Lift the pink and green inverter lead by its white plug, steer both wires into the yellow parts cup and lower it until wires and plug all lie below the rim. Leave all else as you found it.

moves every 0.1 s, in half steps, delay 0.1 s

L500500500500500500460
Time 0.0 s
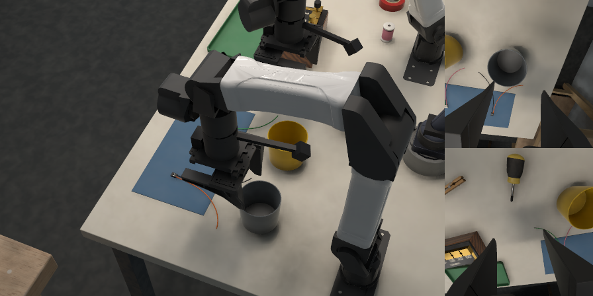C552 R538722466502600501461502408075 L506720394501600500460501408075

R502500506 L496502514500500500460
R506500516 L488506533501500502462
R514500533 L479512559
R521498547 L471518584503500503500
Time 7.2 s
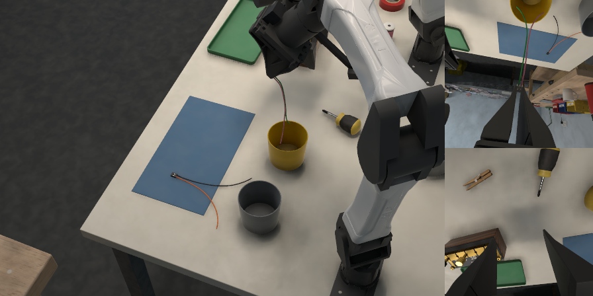C552 R545723481503600501461502408075 L518691440442576529460504409008

hold
hold
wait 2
L506508498
L511520494
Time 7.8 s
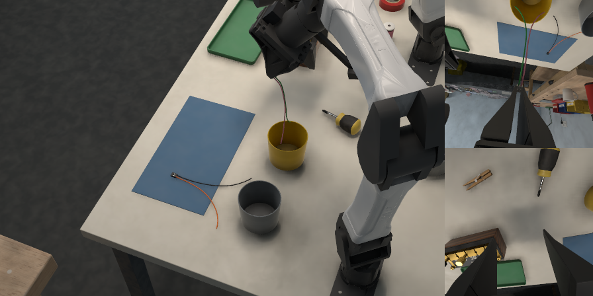C552 R545723481503600501461502408075 L518691440442576529460504409008

L508534494
L499540498
L491548505
L486550511
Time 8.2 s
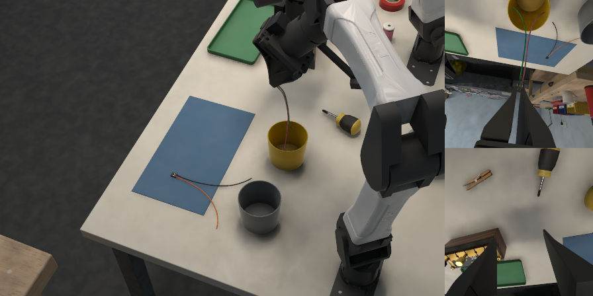C552 R545723481503600501461502408075 L519697439442576529460504409008

L480554514
L478552518
L485544520
L494532521
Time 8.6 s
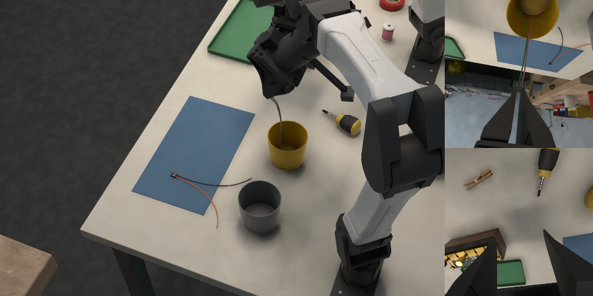C552 R545723481503600501461502408075 L516707441442576529460505408008

L499518514
L498510504
hold
hold
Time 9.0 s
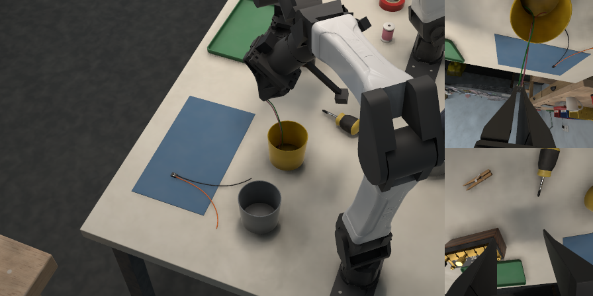C552 R545723481503600501461502408075 L515711444441576529460505408008

hold
L501504502500500500500
L501508502499500498500
L500528497495500491500
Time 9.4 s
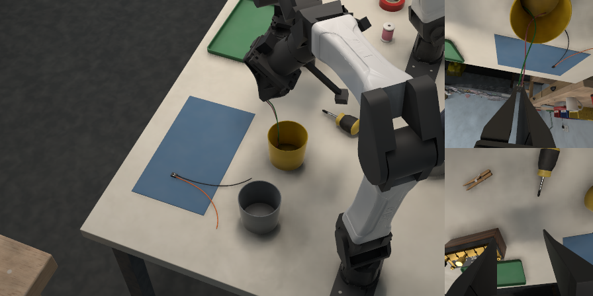C552 R545723481503600501461502408075 L515711444441576529460505408008

L508550494493500482500
L518572485488500473500
L529580479486500467500
L536580475485502466500
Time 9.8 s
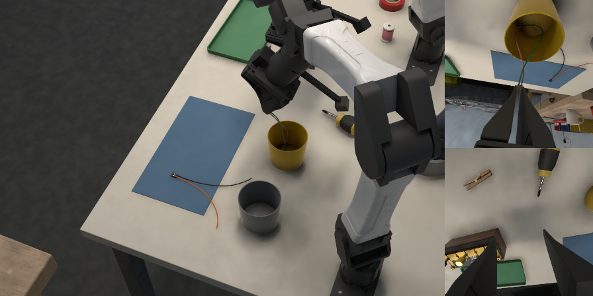C552 R545723481503600501461502408075 L517721442452584525460504408008

L539576475486500470500
L538568477489500478500
L530558480493500485500
L523548487
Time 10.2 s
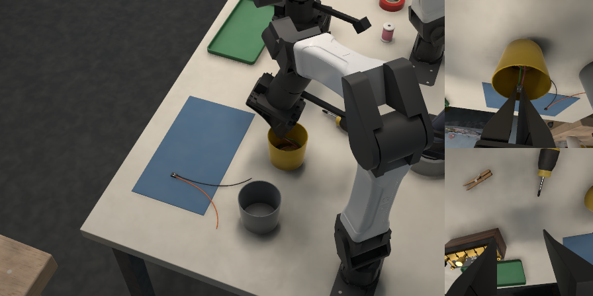C552 R545723481503600501461502408075 L525735438468593518460504408008

L515538493
L510524497
L504512499
hold
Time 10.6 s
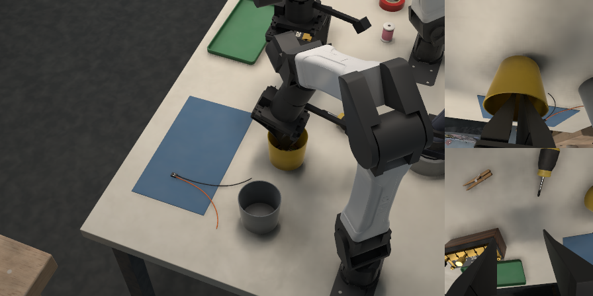C552 R545723481503600501461502408075 L527741436469594518460504408008

hold
L504504499499500498508
hold
hold
hold
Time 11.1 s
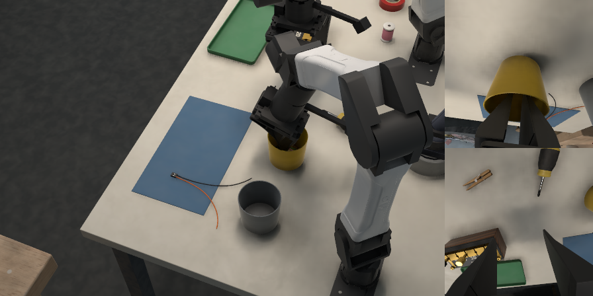C552 R545723481503600501461502408075 L527741437470594518460505408016

L503502497
L507486496
L513468497497500497500
L512448498499500496500
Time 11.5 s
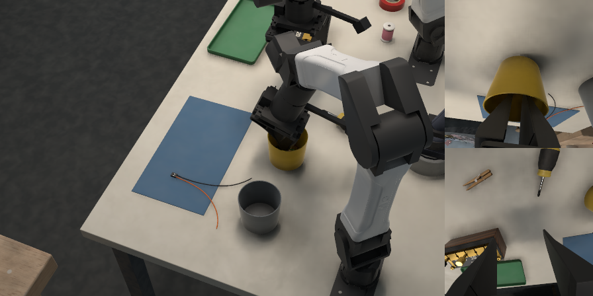C552 R545723481503600501461502408075 L527740436470594517460504408016

L508438501501500494500
L506436501499500493500
L507442502498500491500
L506448501498500491500
